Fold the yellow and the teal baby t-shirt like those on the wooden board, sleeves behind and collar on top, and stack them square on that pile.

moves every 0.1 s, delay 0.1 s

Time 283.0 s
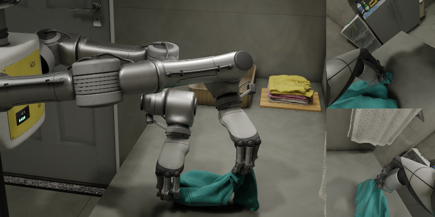C523 R552647510500600499536499407000t517543634i527555636m504554636r489552631e467585491 L504670517501600504523496597000t517460635i526446636m509445637r489449631e500613625

R495483497499503500500t504533484 L490477500t504465484
R495483497499504500500t504533484 L490477500498499500500t504465484
R495483496498504500500t504533484 L489477499499499500500t504465484
R495481496498504499500t504533484 L489477499t504465484
R494480496498504499500t504533484 L489477499500498500500t504465483e499484499
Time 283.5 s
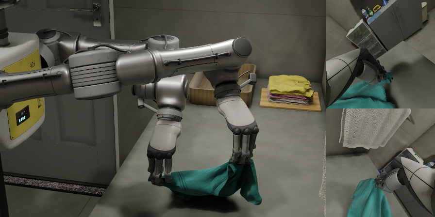C523 R550638507501600496529496404000t517543634i527555636m504554636r489552631e465579491 L498657516500600500520500598000t517460635i526446636m509445637r489449631e500606628

R494480495498504500500t504533484 L489477498t504465483
R494479495499504500500t504533484 L489476498500498501500t504465483
R494477495499504500500t504533484 L489476497t504465484
R493477495498504500500t504533484 L489477498500499500500t504465484
R493478495498503500500t504533484 L490477498500499500500t504465483
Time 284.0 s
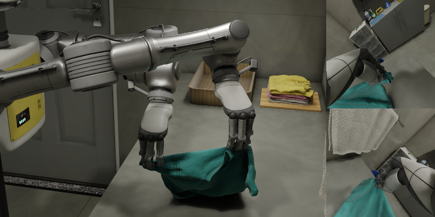C523 R547627504501600493522493403000t517543634i527555636m504554636r489552631e463574492 L493645514500600500517500599000t517460635i526446636m509445637r489449631e500598626

R493478495498503500500t504533484 L490477497500498500500t504465483i495519491
R494477495498504499500t504533484 L490477497t504465483
R494477495498504499500t504533484 L491477497500499500500t504465484
R494477496499504500500t504533484e499488505 L492477497500499500500t504465484i496520491
R494477497498503500500t504533484e499485507 L491476497500499500500t504465484
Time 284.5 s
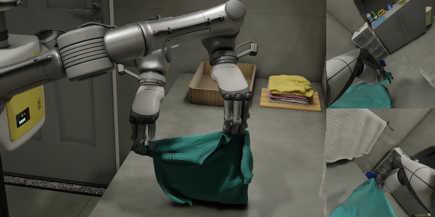C523 R544616501502599490516490402000t517543634i527555636m504554636r489552631e461570492 L489634513500600500515500599000t517460635i524445636m509445637r489449631e498592625

R495477497498503500500t504533484e498485510 L492476498500499500500t504465484
R494477497498503500500t504533484e497488510 L492477498t504465484
R495476497498503500500t504533484e497488511 L493476497t505464484
R495476497497502500500t504533484e497487512 L493476497500499500500t505464484
R495476497497502499500t504533484e497488511 L493476497t505464484
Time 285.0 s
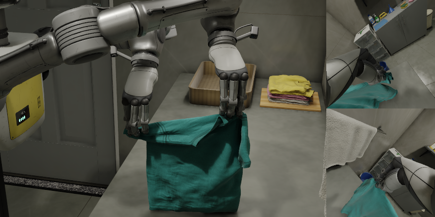C523 R542603498501599487510487401000t517543634i527555636m504554636r489552631e458559497 L485620510500600500513500599000t517460635i525446636m509445637r489449631e496582622

R494477498498502499500t504533484e497489510 L493476497t505464483
R495479498498503500500t504533484e497491512 L494478498t505464483i495520490
R496482498t504533484e500494511 L495482498t505464483
R497486499499501500500t504533484 L497487499t505464483
R498491500499501500500t504533484 L498491499500499500500t505464483i494519491
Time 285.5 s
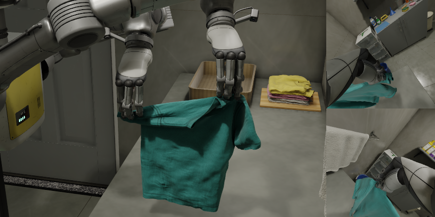C523 R540593497501599484506484402000t517543634i527555636m504554636r489552631e456554500 L482610509500600500513500599000t517460635i526446636m509445638r489449631e494577619

Rt504533484 L498496500t505464483
R499498501t504533484 Lt505464483
Rt504533484 Lt505464483
Rt504533484 Lt505464483
Rt504533484 Lt505464483
